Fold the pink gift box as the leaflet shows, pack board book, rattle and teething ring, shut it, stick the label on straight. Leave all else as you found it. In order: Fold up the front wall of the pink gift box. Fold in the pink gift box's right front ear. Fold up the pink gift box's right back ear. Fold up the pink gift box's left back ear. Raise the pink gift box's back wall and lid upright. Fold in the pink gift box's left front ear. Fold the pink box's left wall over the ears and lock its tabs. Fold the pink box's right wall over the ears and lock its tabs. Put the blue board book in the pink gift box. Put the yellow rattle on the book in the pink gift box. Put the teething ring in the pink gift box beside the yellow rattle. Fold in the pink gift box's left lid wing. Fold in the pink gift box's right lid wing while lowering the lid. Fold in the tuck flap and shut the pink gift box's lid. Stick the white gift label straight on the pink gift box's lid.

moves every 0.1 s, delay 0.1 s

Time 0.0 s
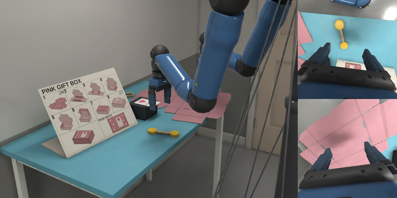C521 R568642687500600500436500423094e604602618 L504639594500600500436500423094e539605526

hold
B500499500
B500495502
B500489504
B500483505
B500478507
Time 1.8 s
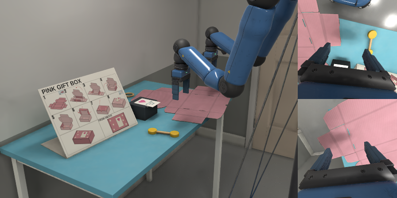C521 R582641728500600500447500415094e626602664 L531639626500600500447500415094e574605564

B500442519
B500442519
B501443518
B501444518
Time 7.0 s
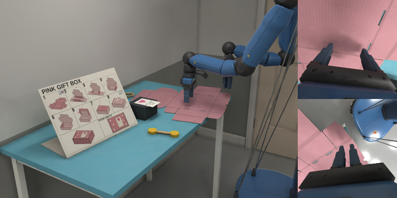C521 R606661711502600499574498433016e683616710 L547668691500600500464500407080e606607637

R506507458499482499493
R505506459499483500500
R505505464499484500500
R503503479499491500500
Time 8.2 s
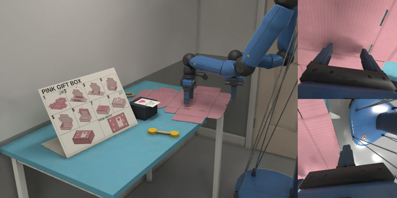C521 R608667687503600499593497464000e682616713 L547671691500600500464500407080e606607637

R497506501 L500508500
L500508500
L500509500
L500512500
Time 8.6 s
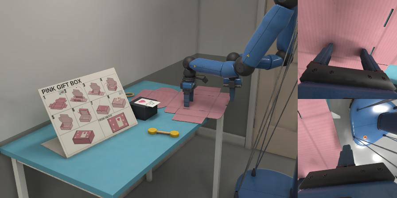C521 R607670688503600499593497464000e681616712 L547675691500600500464500407080e606607637

L500513499
hold
hold
hold
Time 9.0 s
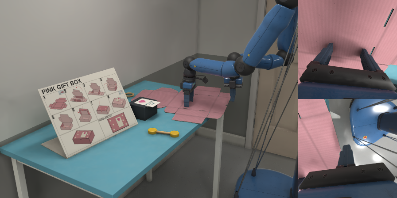C521 R608670688503600499593497464000e681616712 L547675691500600500464500407080e605606637

hold
R496500501
hold
hold
hold
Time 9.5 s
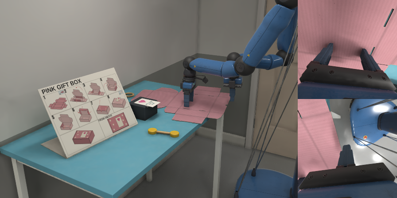C521 R607670688503600499593497464000e681616712 L547675691500600500464500407080e605606637

R495511503 L500515500
R492519504 L500517500
R491514504 L500518500
R492505503
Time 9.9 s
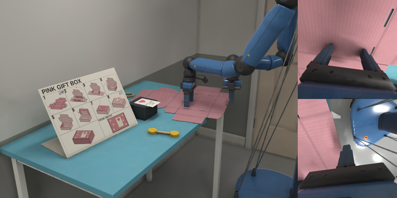C521 R606674688503600499593497464000e680616712 L547675691500600500464500407080e605606638

R494503503
R495504503
R492503503
R489502504
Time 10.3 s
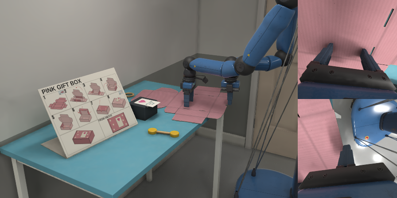C521 R604676689503600499593497464000e679616711 L547675691500600500464500407080e605606638

R489502505
R489501504
R489495504
R489487504
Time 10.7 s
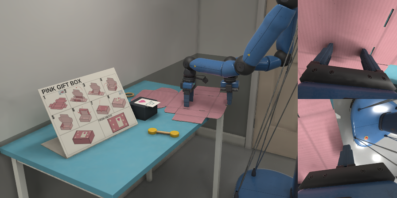C521 R604676689504600499593495464000e677616711 L547675691500600500464500407080e605606638

R487481504
R484478504
R482478505
R482481506
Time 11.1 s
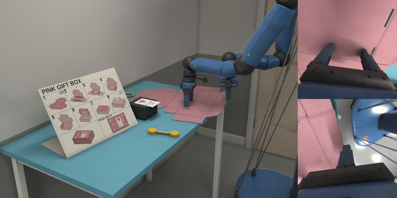C521 R602669690505600499593495464000e676616710 L547675691500600500465500406080e605606638

R496491506500503502500
R513503506500507501500
R522513509500510500500 L501518498
R523520511500511500500
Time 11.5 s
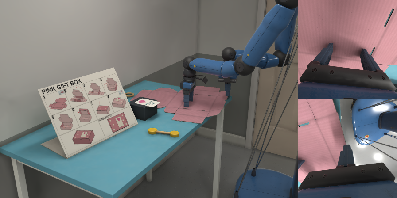C521 R603664692504600499591496460000e677616711 L547675691500600500465500406080e605606638

R516522512501511500500
R509521512501510500500
R503513507500506500500
hold
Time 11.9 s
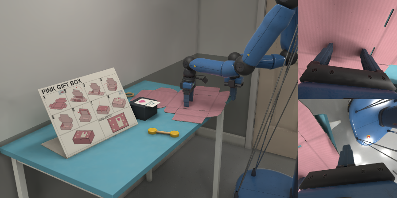C521 R611673697503600499584497445000e687616712 L547675691500600500465500406080e605606638

hold
R488500507500503500500
R480497511501507501500
R480487508501511502500
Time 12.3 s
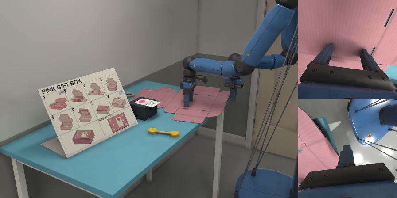C521 R610674698502600499582498442000e687616712 L547675691499600500465500406080e605606638

R483478505501515503500
R477476507502517504500
R471480509501518504500
R466485510501519505500
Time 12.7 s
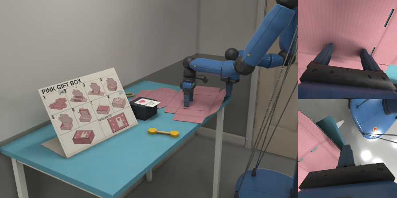C521 R603665700499600501568502427000e682616711 L547675691499600500465500406080e605606638

R463493511501519505500
R464503511500519505500
R466510510500518506500
R470514508501518507500
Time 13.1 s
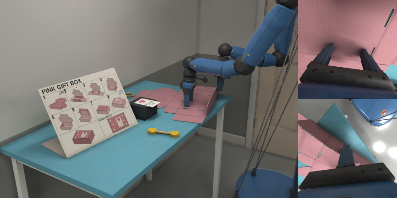C521 R590661704492600503544506411000e673616710 L547675691499600500465500406080e605606638

R475517506500518507500
R481518505499516505500
R485517503499514504500
R490512502499509502500
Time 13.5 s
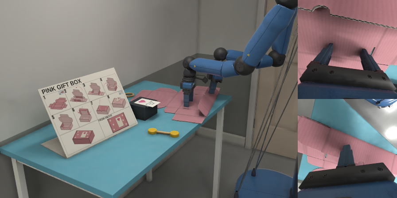C521 R581666707483598506519509402000e669616710 L547675691499600500465500406080e605606638

hold
hold
hold
hold
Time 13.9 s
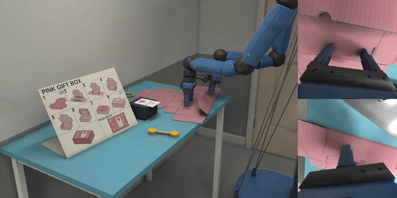C521 R580667707482598507511509401000e668616710 L547675691499600500465500406080e605606638

hold
hold
hold
hold
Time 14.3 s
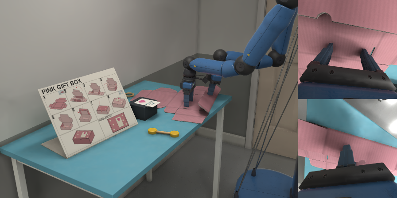C521 R579668707482598507510509401000e668616710 L547675691499600500465500406080e605606638

hold
hold
hold
hold
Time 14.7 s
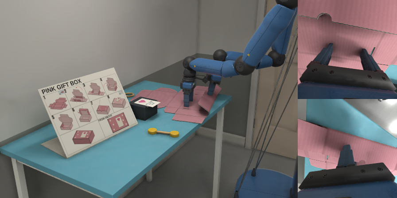C521 R579668707482598507510509401000e668616710 L547675691499600500465500406080e605606638

hold
hold
R503497496498506500500 L501516498
R511489491497513500500 L501514498
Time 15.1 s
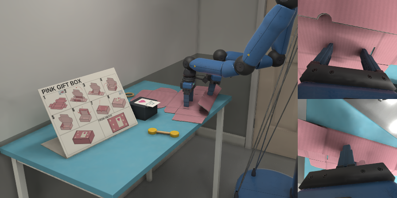C521 R579668707482598507510509401000e668616710 L547675691499600500465500406080e605606638

R521488487496516498500
R529490486496516497500
R535500490496516498500
R537510498497515498500
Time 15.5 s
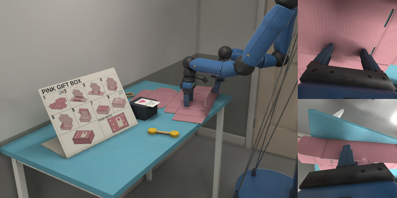C521 R588662702485599506488504401000e675617710 L547675691500600500465500406080e605606638

R531511518498512499500
R523509536498509500500
R519514542498507500500
R516519541499505499500
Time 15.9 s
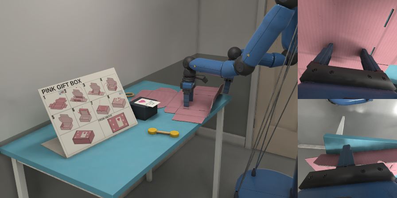C521 R603666709486599505469501405000e690615711 L547675691500600500465500406080e605606638

R501513538
R484503534501501500500
R478496532
R479494528
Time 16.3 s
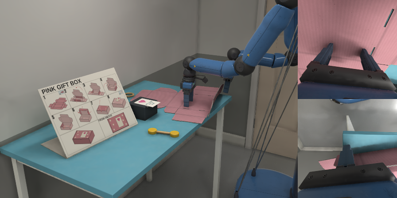C521 R604670725486599505464500407000e690615707 L547675691500600500465500406080e605606638

R474492513
R466492498
R462493488
R463495482
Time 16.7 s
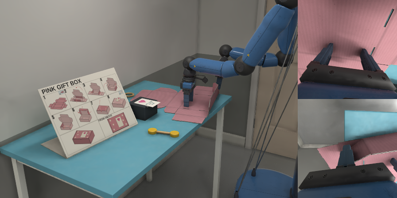C521 R593667731487599505464500407000e678616709 L547675691500600500465500406080e605606638

R471498476
R481502472
R495506471
R507509473
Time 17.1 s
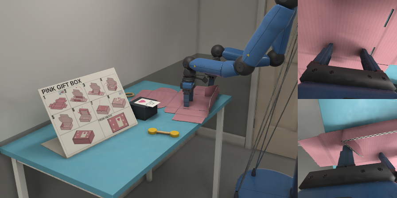C521 R581665721487599506464501407000e668616711 L547675691500600500465500406080e605606638

R509509478
R506507483
R502504491
R500502498
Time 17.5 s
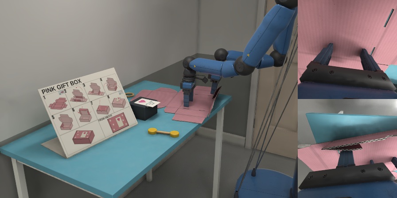C521 R585668711486599506464501407000e672616710 L547675691500600500465500406080e605606638

hold
hold
hold
hold
R498502500
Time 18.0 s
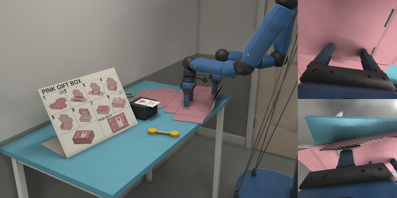C521 R585669710486599505464500407000e672616710 L547675691500600500465500406080e605606638

hold
hold
hold
R496489509
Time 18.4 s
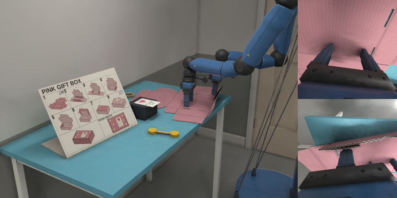C521 R585669710486599505464500407000e672616710 L547675691500600500465500406080e605606638

R494476518
R495466520
R499461521
R497469529500500499500
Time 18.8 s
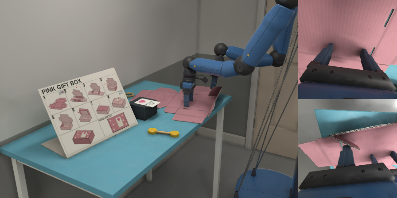C521 R584659716486599505464500407000e670616710 L547675691500600500465500406080e605606638

R492483538499500498500
R485500543499500497500
R478513543500500497500
R473520539501500497500
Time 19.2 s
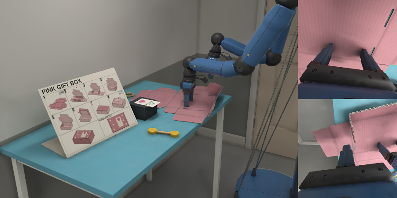C521 R582650731488599504465499406000e663616713 L547675691500600500465500406080e605606638

R470524534501500497500
R468526533501500497500
R467526533501500498500
R468526532501500498500
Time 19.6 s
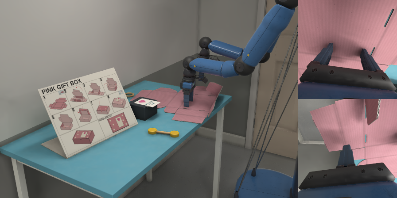C521 R570660747493600504465502406000e648612719 L547675691500600500465500406080e605606638

R470527528501500498500
R479528517500500498500
R488526504
R493517497
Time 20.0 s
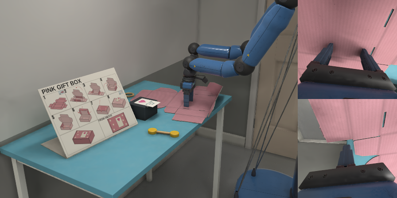C521 R558671758496600505465503406000e634605726 L547675691500600500465500406080e605606638

R495507495
R496504496
R497505498
R497504497
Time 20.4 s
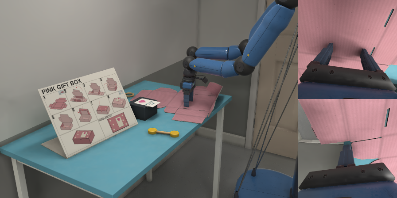C521 R557675757496600505465503406000e632604726 L547675691500600500465500406080e605606638

R496504495
R496504495500500500500
R496503497
R497497497
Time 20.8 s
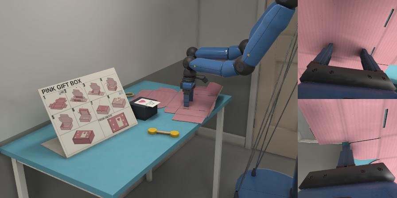C521 R557675756496600506465504406000e632604726 L547675691500600500465500406080e605606638

R496489497
R495483494
R494480492
R493481489
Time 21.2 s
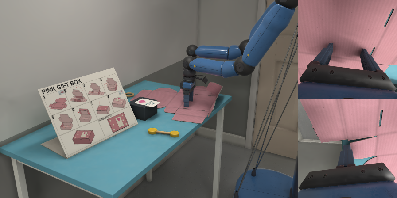C521 R556670755496600506465504407000e633605725 L547675691500600500465500406080e605606638

R494485490
R499498504
R505512519
R505525520
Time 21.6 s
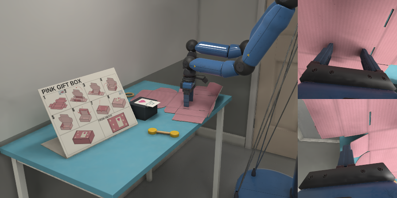C521 R556664753496600506465504406000e633605724 L547675691500600500465500406080e605606638

R502530511
R497517497
R492499486
R491486483
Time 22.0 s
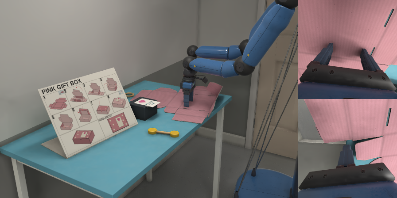C521 R557673758496600505465503406000e633605726 L547675691500600500465500406080e605606638

R492479484
R490479478
R488482472
R485490464
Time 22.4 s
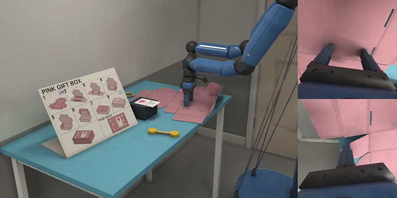C521 R555664751496600506465504407000e632605724 L547675691500600500465500406080e605606638

R483500459
R482507463
R484516467
R488523474
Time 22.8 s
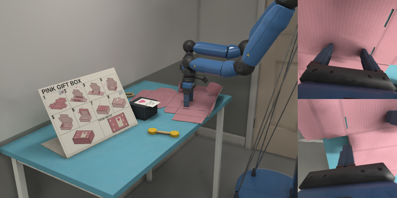C521 R548662734496600506465504406000e629604718 L547675691500600500465500406080e605606638

R491527481
R494523489
R496517495
R497510499
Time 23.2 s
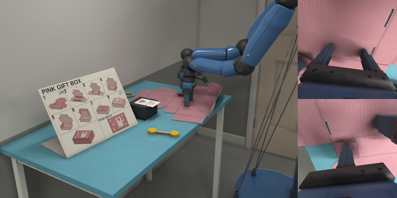C521 R545671725496600505465504406000e625602715 L547675691500600500465500406080e605606638

hold
hold
R499488504
R501471508500500500510
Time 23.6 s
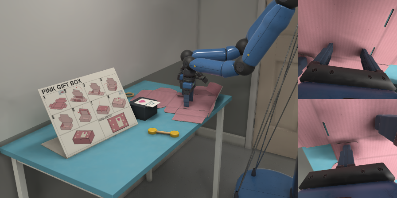C521 R545673725496600505465504406000e625601715 L547675691500600500465500406080e605606638

R503460510500500500507
R506459508500500500526 L501511498
R509475495500501501500 L501497497
R512494481500500502536 L498482494500501500479
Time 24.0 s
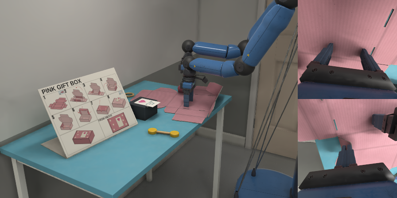C521 R547657728495600505465503406010e628604716 L547675691500600500465500406080e605606638

R514502475500500502500 L484478482
R515504474500500503540 L473488466500500502460
R514506474500500503534 L468497458499500502463
R513509475500500503537 L466501457499500502460
